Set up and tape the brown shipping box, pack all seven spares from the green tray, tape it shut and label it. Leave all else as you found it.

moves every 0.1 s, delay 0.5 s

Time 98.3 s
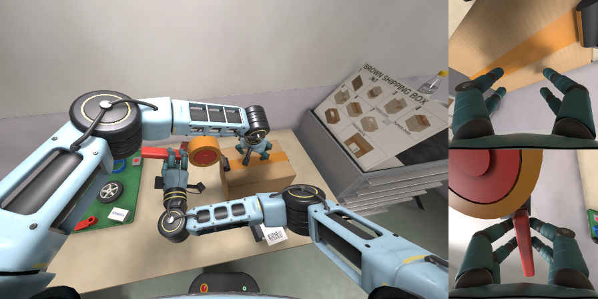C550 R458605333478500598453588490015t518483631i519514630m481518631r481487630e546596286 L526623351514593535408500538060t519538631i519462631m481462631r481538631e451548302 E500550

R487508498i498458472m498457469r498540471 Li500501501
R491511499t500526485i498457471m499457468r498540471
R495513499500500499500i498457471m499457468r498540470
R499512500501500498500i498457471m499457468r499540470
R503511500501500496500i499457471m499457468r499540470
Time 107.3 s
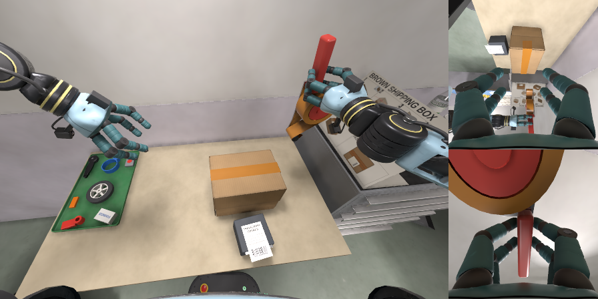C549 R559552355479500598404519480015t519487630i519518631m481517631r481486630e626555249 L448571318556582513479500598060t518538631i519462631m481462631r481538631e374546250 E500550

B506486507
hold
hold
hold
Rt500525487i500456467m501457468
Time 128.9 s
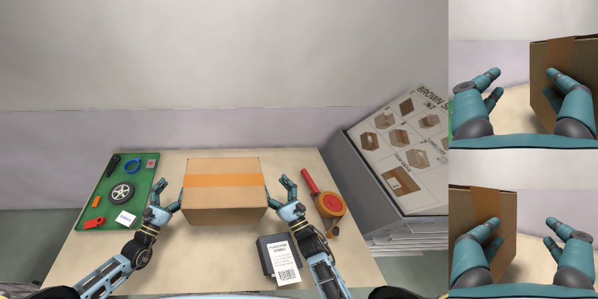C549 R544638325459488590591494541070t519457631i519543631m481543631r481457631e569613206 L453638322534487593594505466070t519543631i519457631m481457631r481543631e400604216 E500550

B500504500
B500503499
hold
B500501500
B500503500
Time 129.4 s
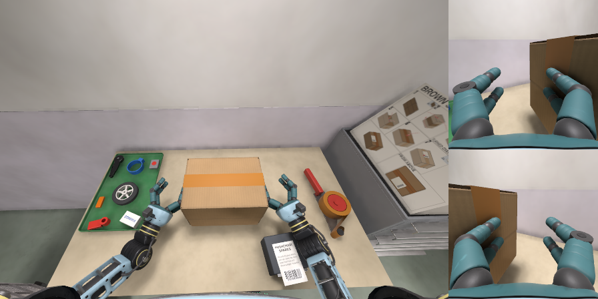C549 R544638325459487590591494541070t519457631i519543631m481543631r481457631e569613206 L453638322534487593594505466070t519543631i519457631m481457631r481543631e400604216 E500550

Rr500489500 Lr500511499 B500506500
Rt500489499 B500508499
B500509499
B500509499
Rt500489498 B500508500
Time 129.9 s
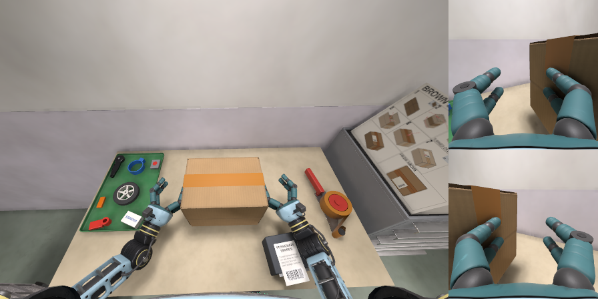C549 R544638325459487590591494541070t519457632i519543631m481543631r481457631e568613206 L453638322534487593594505466070t519543631i519457631m481457631r481543631e400604216 E500550

Rr500489499 B500506500
hold
Lt500509499
hold
hold
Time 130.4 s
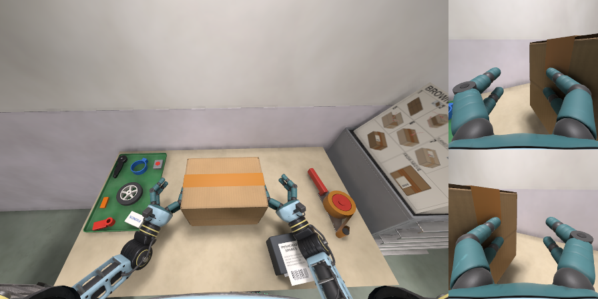C549 R544638325459487590591494541070t519457632i519543631m481543631r481457631e569613206 L453638322534487593594505466070t519543631i519457631m481457631r481543631e400604216 E500550

hold
hold
R495499503489500500500 L503500504489499500500
R496500507479500500500 L504501507478499500500
R496501509471500500500t500490499 L505501508470500499500
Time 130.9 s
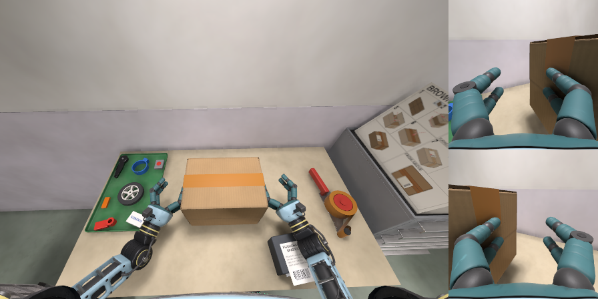C549 R544638325459488590591494541070t519457631i519543631m481543631r481457631e568613206 L453638322534487593594505466070t519543631i519457631m481457631r481543631e399604216 E500550

R496501508469500500500r500489498 L507501507468501499500
R496502507468500500500e590466547 L507501506468501499500t501510499e594528462
R496503505468500499500e581460560 L505503504468501499500e606530478
R495505502467500499500e566456567 L502505502467500499500e591525500
R494505501466500498500r500486499e551455568 L501506502466499499500t500513498
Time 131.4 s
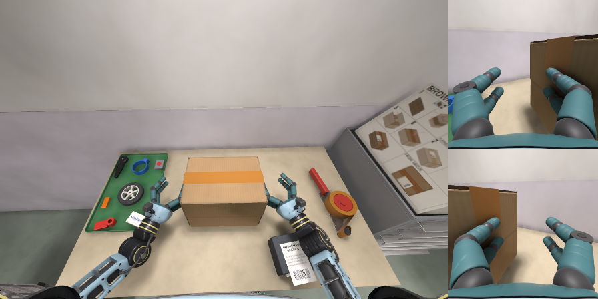C549 R544638327458501591591500542070t519456631i519543631m481543631r481457631e575612206 L453639324533501594594500467069t518543631i519457631m481457631r481543631e400603214 E500550

R495505499466500498500t500487499 L501506500466498499500r500514498
R496505497466500498500r500485499 L501507499466498499500t500514498
R497506494466500498500 L501507496466498499500t500515499r500515498
R496507491466499499500t500487499r500485498 L502508494466499499500e504513545
R496508487466499499500r500485498 L503509490467499499500e496510544
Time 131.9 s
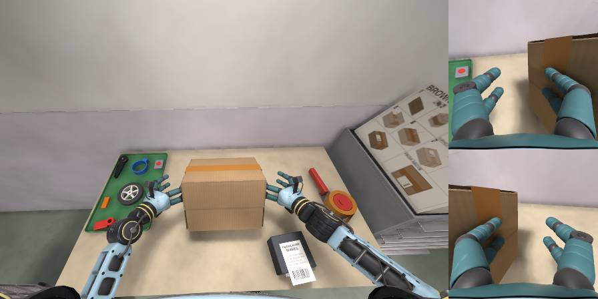C549 R543640330459542581591518537068t518459631i519543631m481543631r481459631e608598225 L453640326536542583593483468067t519540631i519457631m481457631r481541631e429612203 E500550

R495509483467499499500 L504509485467500499500r500512499e483506541
R494509474467499499500 L504510475467500500500e471502533
R494509465467499500500 L503510467466500500500r500511499e466498525
R494509461467499500500r500486499 L503511461466500500500e466495521
R494509460467499499500 L504510461467500499500t499511499r500511499e468494521
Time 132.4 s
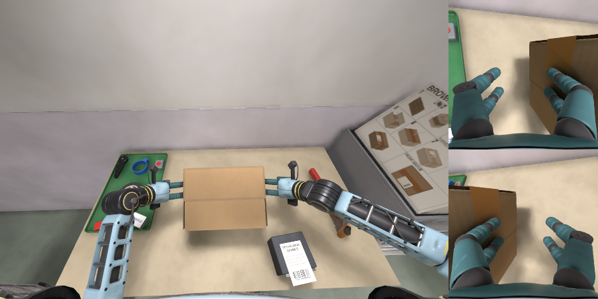C549 R544645328461576552592531524070t518457631i519543631m481543631r481457631e618585246 L453645324536576554593469482071t519544631i519457631m481457631r481544631e438619218 E500550

R495509462467499499500t501488499 L504509463467500499500e471493522
R495508464466499499500 L504508465467501499500r500511499e474492524
R495506466466499499500 L504507467466501499500r500511499e478492525
R495506468467499499500 L504507468466501499500t500511500e481491525
R495509471467499499500 L504510472467500499500e485491527
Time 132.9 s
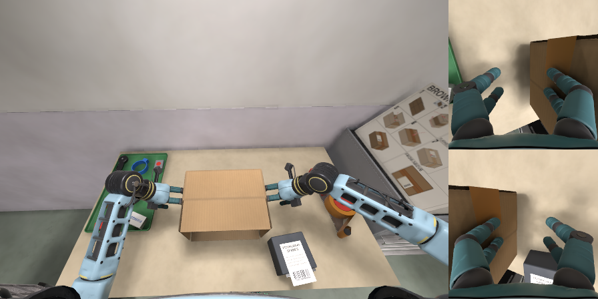C549 R545650316462592511592538508070t518457631i519543631m481543631r481457631e616585253 L453649312537592513593463499071t519544631i519457631m481457631r481544631e427619230 E500550

R495512478469499499500e477515522 L504513478468500499500e489492529
R495512490476499499500t500489499r500487498 L504513490475500499500e496494529
R494510503485499499500 L503511503484500500500e501495528
R494508512492499499500 L503509513t500512498e501494527
R494508517 L503508518e499492527
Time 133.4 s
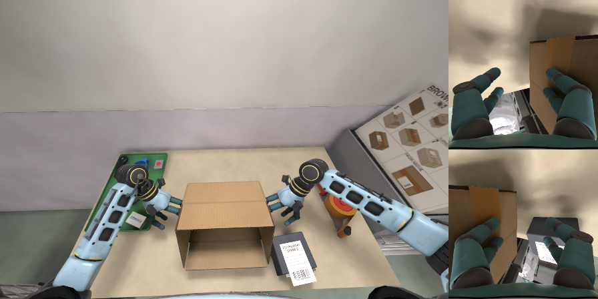C550 R545653300463587466593535490070t519456631i519543631m481543631r481456631e611590258 L454653297539587469592465517069t519543631i519457631m481457631r481543631e415616239 E500550

R494509520r500487498 L503510520t500512498e498490528
R493509521 L503510522e499489528
R493511521r500487499 L503511522e501489527
R493512520 L503512521e503490527
R493513520 L503513520501500500500e504489526
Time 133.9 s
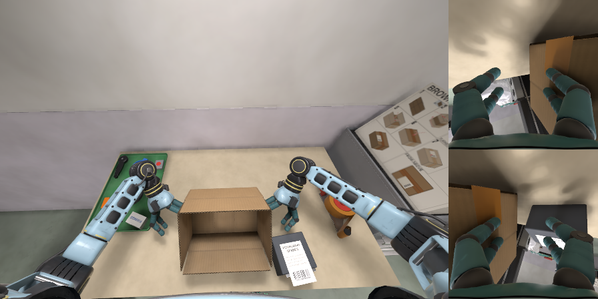C550 R545657299464574443593530481070t519457631i519543631m481543631r481457631e602595266 L454657295540574446592470526070t518543632i519457631m481457631r481543631e412613250 E500550

R494514519 L503514519e507490526
R494515518 L503515518e511492524
R494515516r500488499 L504516517r500511499
R494511510t500489498 L504511511t501511498
hold
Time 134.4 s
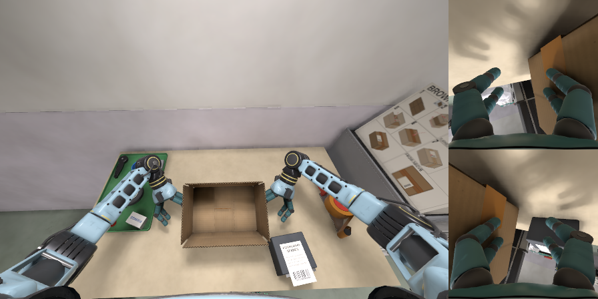C550 R545662309464573442593530480070t519457631i519543631m481543631r481457631e595596273 L453662305540574445592470527070t518543631i519457631m481457631r481543631e411608261 E500550

hold
R495500498 L505500499
R495500498501500500500 Lt500510499r500510499
Rt500490499r500489499
hold
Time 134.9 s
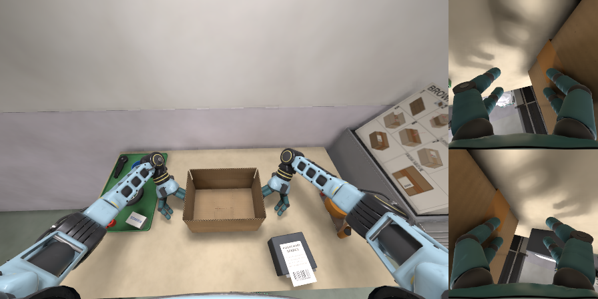C550 R545668315464573442593530481070t519456631i519543631m481543631r481456631e585597280 L453668312540573445592470527070t519544631i519457631m481457631r481543631e415605270 E500550

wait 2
R504499499t500491499 L495500499t500497500i500505500m500505500r500498500
R513497499r500490500 L487497498t500495500r500495500
R519485500504500500500 L481482498505500501500t500494500i500505500m500505500
R520468499509500500500t500509501i500489500m500489500r500512501 L479464498510500501500t500494500i500505500m500505500r500495500e463489483
R517448499514500500500t500525500i500471496m500471496r500535498 L483443498515500501500t500495500i500505500m500505500r500495500e453483478
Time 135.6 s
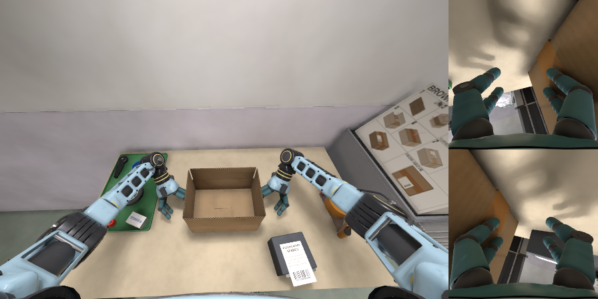C550 R545668316464574443593530481071t519456631i519543631m481543631r481456631e585597280 L453668312540574446592470527070t519543631i519457631m481457631r481543631e415604270 E500550

R514435500517500500500t500507501i500501500m500501500r500505500 L486431500518501500500t500496500r500495500e450473481
R510430510519500500500t500503500i500503500m500503500r500504499 L490427512520501500500t500493500i500510499m500510499r500489499e461471491
R507431522520499501500t500492500i500516501m500516501r500489500 L491430525520500500500t500481496i500528493m500528493r500471493
R505435532520498501500 L487437531519499501500t500500501i500500501m500499500r500499500
R505441534519494501500 L478447528516497502500t500505501i500493501
